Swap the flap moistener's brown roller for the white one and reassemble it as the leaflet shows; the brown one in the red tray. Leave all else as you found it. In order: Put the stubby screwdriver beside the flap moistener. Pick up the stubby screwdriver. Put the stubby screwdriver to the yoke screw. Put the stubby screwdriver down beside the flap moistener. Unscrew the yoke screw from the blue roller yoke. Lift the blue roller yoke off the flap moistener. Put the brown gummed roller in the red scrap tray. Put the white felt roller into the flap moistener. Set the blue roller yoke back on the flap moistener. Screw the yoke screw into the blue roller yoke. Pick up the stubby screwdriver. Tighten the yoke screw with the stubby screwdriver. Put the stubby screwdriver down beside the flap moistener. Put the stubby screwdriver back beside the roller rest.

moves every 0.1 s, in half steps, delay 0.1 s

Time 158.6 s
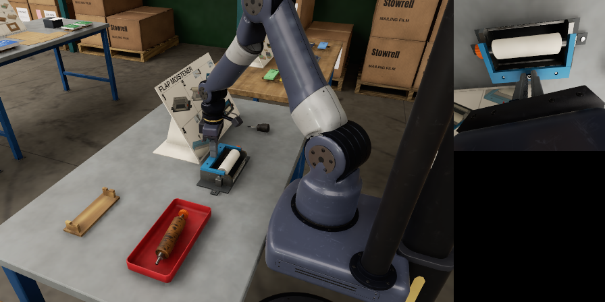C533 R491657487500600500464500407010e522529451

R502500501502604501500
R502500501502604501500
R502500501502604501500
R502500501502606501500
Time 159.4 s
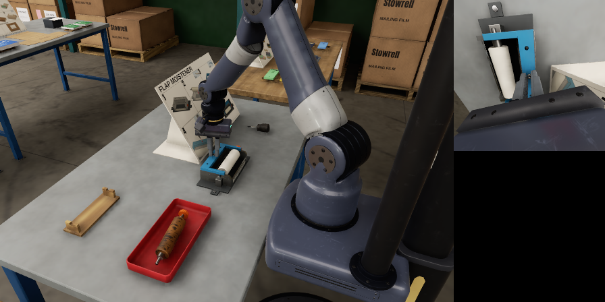C533 R490657487500600500410500544010e522529451

R502500501502604501500
R503500499502604501500
R503500499502604501500
R503500499502604501500
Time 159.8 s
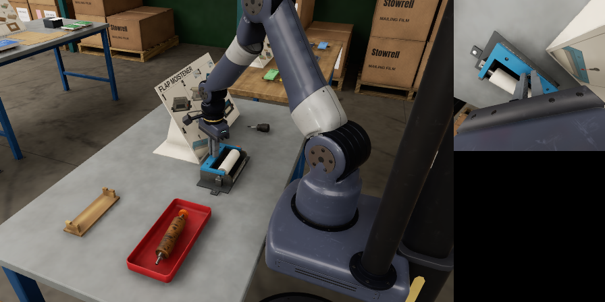C533 R490657488500600500468500595010e522529451

R503500499502604501500
R503500499502604501500
R503500499500604500500
R503500499500598500510
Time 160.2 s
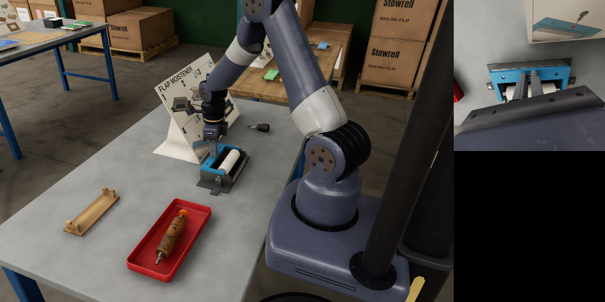C533 R490657488500600500534500594010e522529451

R503500499500562500507
R503500499502522501500
hold
R500500500500492500500
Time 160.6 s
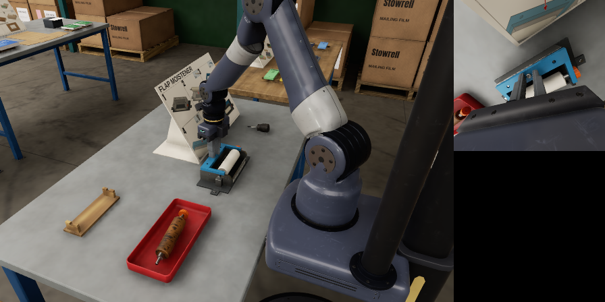C533 R491657487500600501559499581017e523529451

R500500500498456499500
R500500500501418498500
R503500499501400498500
R503500499498396499500
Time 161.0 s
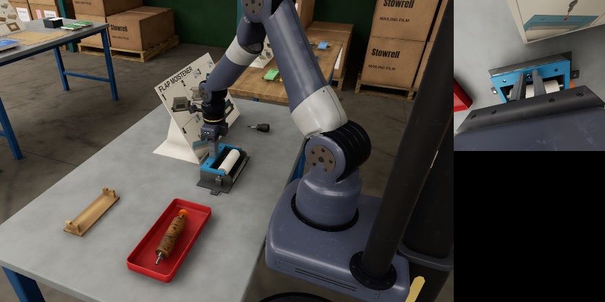C533 R490657488500600501512499599017e522529451

R503500499498396499500
R500500500500394500500
R501500498500396500500
R503500499500396500500
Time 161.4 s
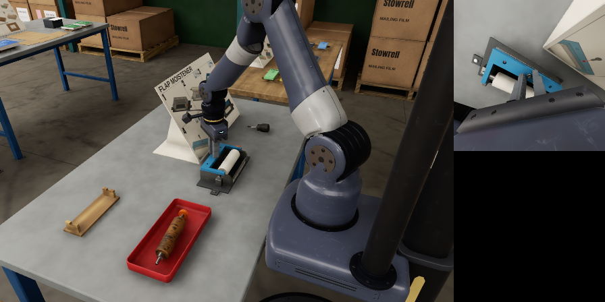C533 R490657487500600500439500579017e522529451

R503500499501396498500
R502500501501396498500
R500500500498396499500
R502500501498396499500
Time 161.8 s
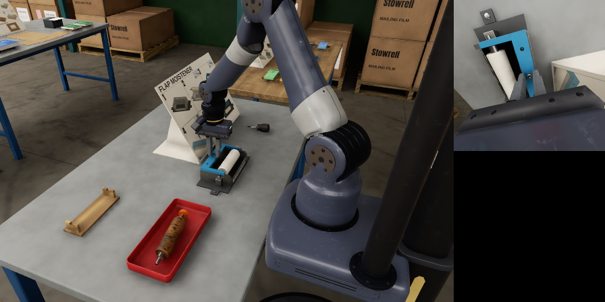C533 R491657487500600500401500513017e522529451

R502500501500394500500
R501500498501396498500
R501500498501396498500
R501500498499394497500
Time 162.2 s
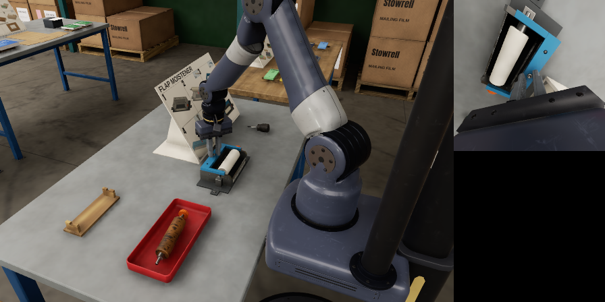C533 R491657488500600501427501432017e522529451

R503500499499396497500
R501500498498396499500
R501500498498396499500
R502500501500396500500
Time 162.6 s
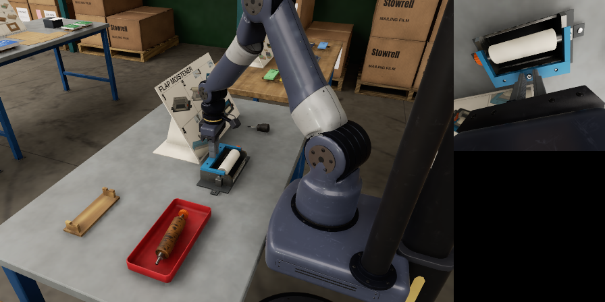C533 R490657487500600500486500401017e522529451

R502500501500396500500
R503500499501396498500
R501500498501394498500
R503500499501396498500
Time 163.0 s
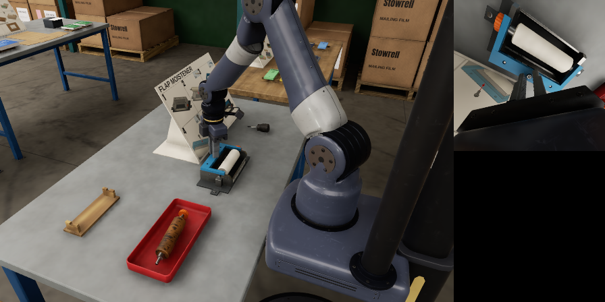C533 R490657487500600501560500420017e522529451

R502500501498396499500
R502500501498396499500
R500500500500396500500
R501500498501396498500
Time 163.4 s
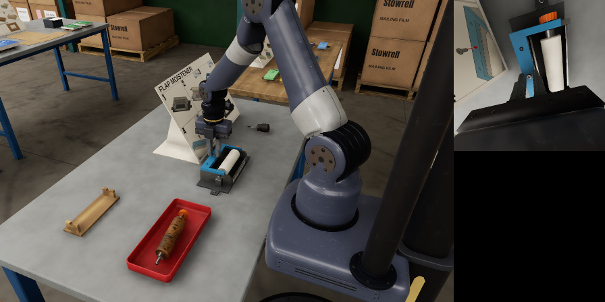C533 R491657488500600500599500486017e522529451

R501500498501396498500
R501500498500402500500
R501500498500440500500
R503500499500478500500
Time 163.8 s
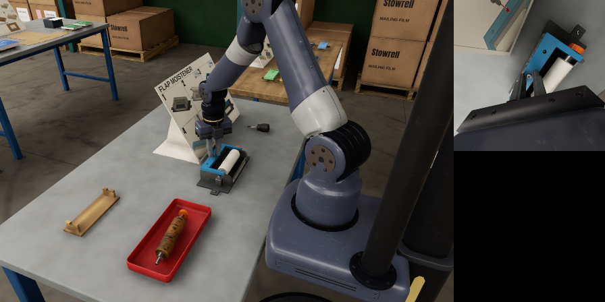C533 R490657488500600501587499548017e522529451

hold
hold
R503500499500502500483
hold
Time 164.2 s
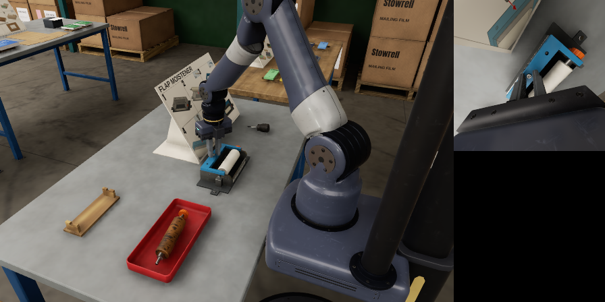C533 R491657487500600501587500549010e522529451

hold
R502500501
R502500501500506500500
R502500501500544500500
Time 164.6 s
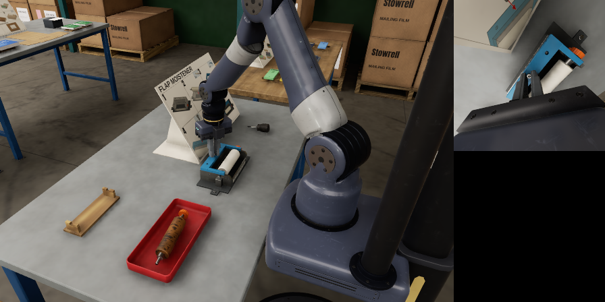C533 R491657487500600501590500545010e522529451

R502500501500586500500
R502500501500604500500
R502500501502608501500
R502500501502610501500
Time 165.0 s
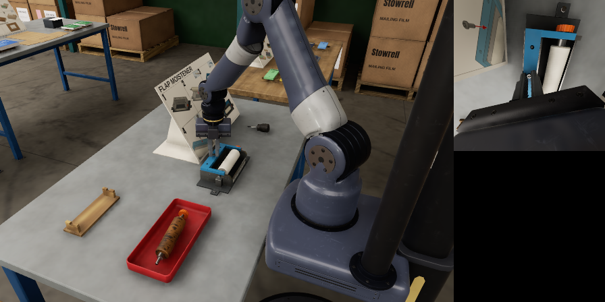C533 R490657487500600501598500480010e522529451

R502500501502608501500
R502500501500610500500
R502500501502608501500
R502500501502608501500
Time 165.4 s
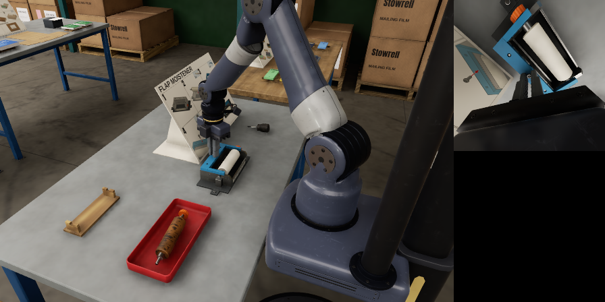C533 R490657487500600500544500410010e522529451

R503500502502608501500
R504500500502608501500
R503500499502608501500
R503500499500608500500
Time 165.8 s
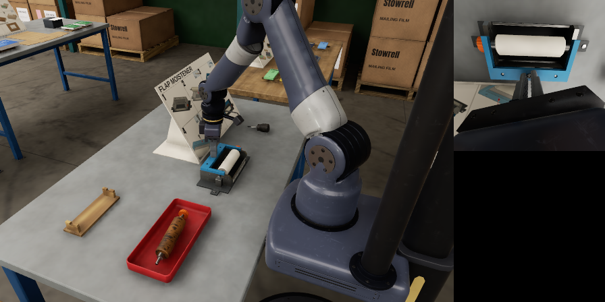C533 R490657488500600501476501403010e522529451

R503500499500608500500
R503500499502608501500
R503500499502608501500
R503500499502608501500
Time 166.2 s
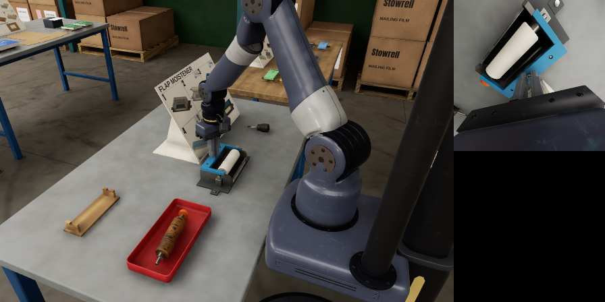C533 R490657488500600501413501451010e522529451

R502500501500602500514
R502500501500564500500
hold
hold
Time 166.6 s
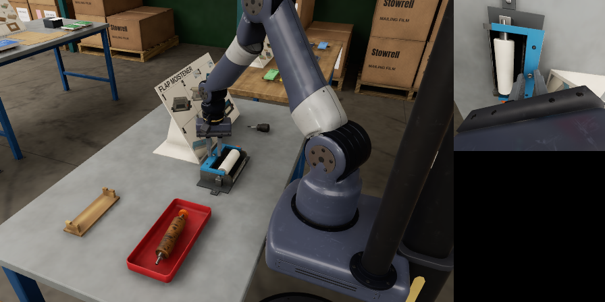C533 R491657488501600500400501497024e522529451

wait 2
R500492500
R502480501
R505466503503496502500
R508458510508488502500
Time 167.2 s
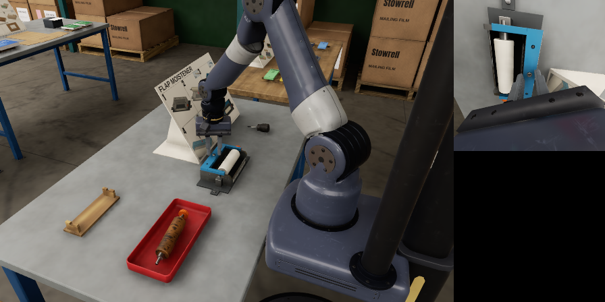C533 R491655488501600501400501496024e524527449

R521456527512480503500
R536458545518476501530
R545468557524474503500
R547478563526472504500
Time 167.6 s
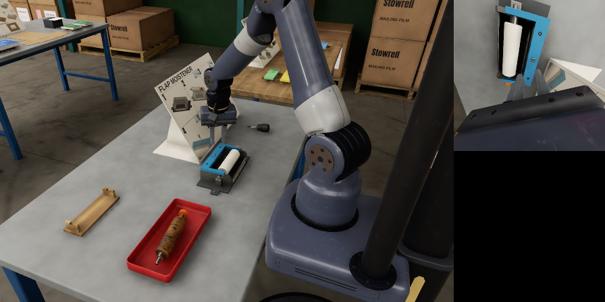C533 R496646495498599512402500481034e532521445

R548486564524472503500
R550492565525472501500
R552498568525472501500
R554502569521470501500
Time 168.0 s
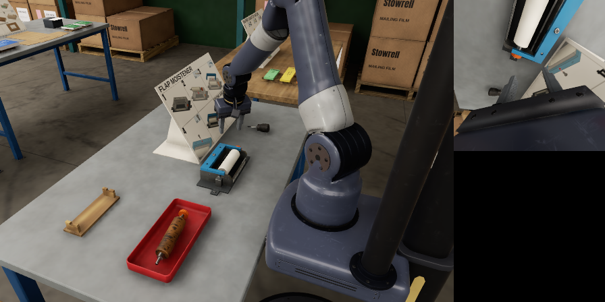C533 R508643511490595531409504458054e539520448

R557506573517468499500
R558508574514466497500
R561514573508464495500
R560518571500462496500
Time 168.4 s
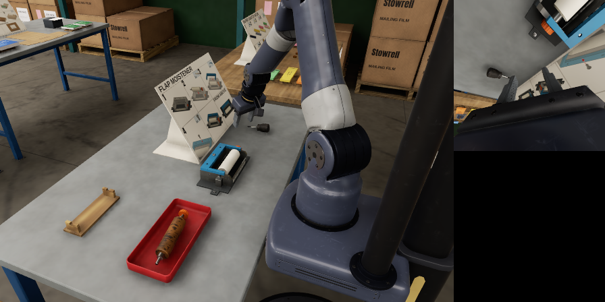C533 R521645527484592536422510438054e545524457

R560524568494462494500
R558526562490462494500
R554530558486464496500
R552532554487466499500
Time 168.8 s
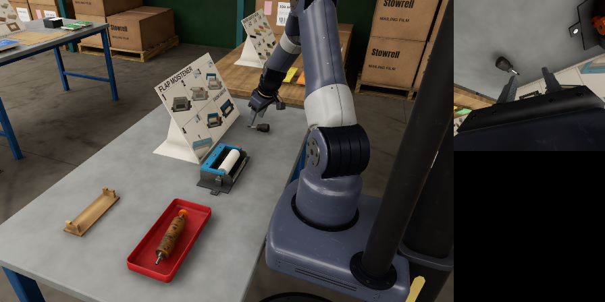C533 R533651541478595524443507418054e553533470

R548532549488470500500
R542528543491474499500
R530520532495480501500
R522514522499486502500
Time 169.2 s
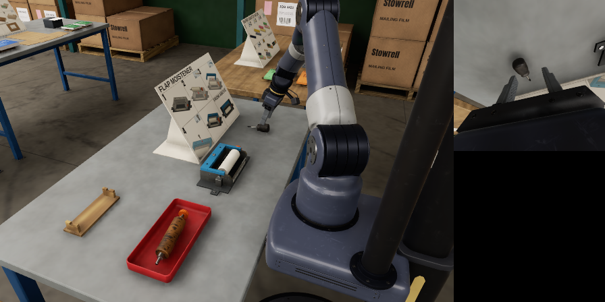C533 R541657550474596512459501409054e559545480

R510506511500492500500
hold
hold
hold
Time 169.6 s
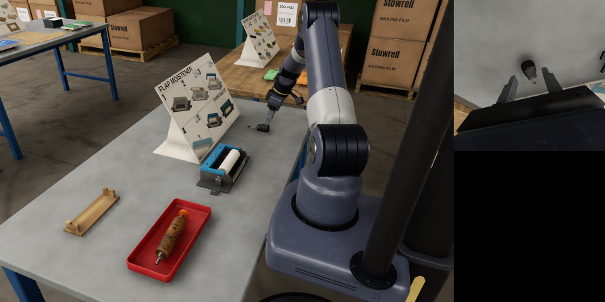C533 R543659552473596510463500407054e560547482

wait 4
R499498497
hold
hold
hold
R495518501
R490536506
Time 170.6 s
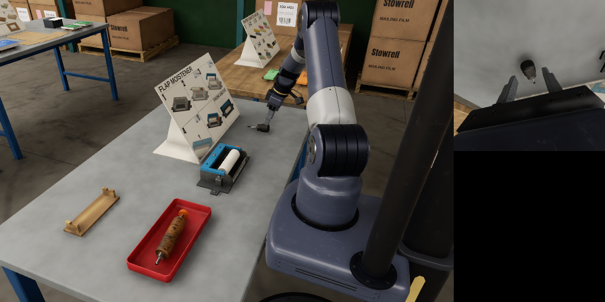C533 R543659552473596511463500407054e559547482

R488542505500502500500
R489538503
R492530502
R493518503
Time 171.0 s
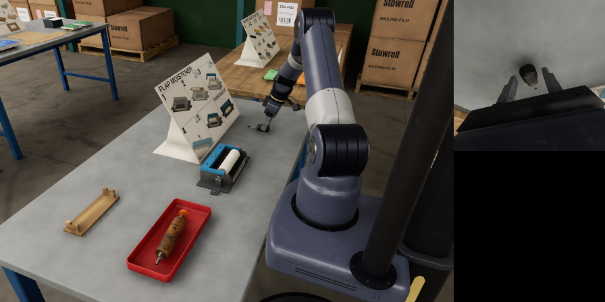C533 R540668553473596511462500407054e558553486

hold
hold
R499498497500500500460
R499500497500500500460
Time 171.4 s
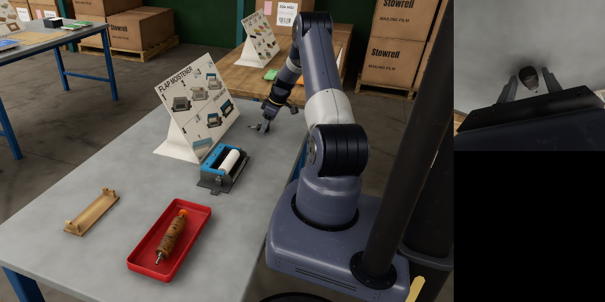C533 R540670554473596511462500407054e558554486

R501500498500500500460
R501498498500500500460
hold
hold
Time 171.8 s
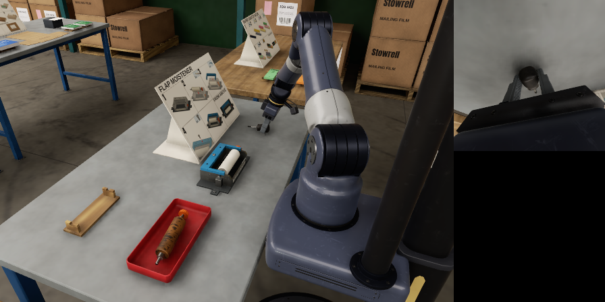C533 R540670554473596511462500407035e558554486

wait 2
R499488497
R499478497
R501470498504496498500
R502464497507490492500
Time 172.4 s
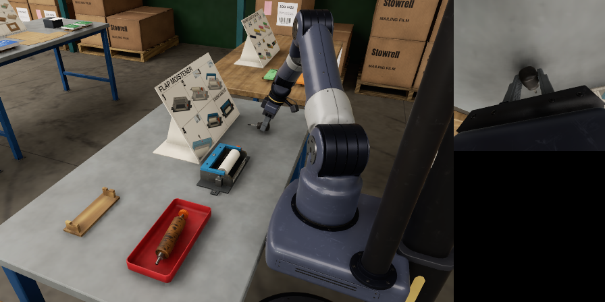C533 R540666553474596511463501407035e558551485

R498456492513482487500
R492452486515478483500
R489452479517476480500
R487454476518474478500
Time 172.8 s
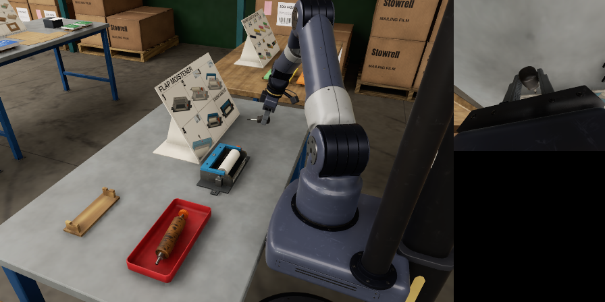C533 R538655550485597519482516403035e554542478

R486456473518472478500
R484460472515474479500
R482462468517474480500
R480464467517474480500
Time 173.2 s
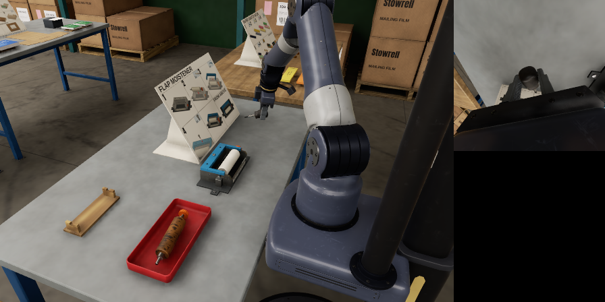C533 R535648545494596528502528404035e549532468

R479464464517474480500
R478466466517474480500
R477468465517474480500
R477470465518476478500
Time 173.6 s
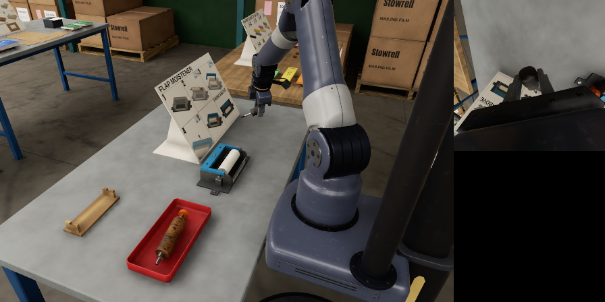C533 R529640537503591541529539413035e546525458

R478472463518476478500
R476472462517474480500
R473472463517474480500
R473476463518474478500
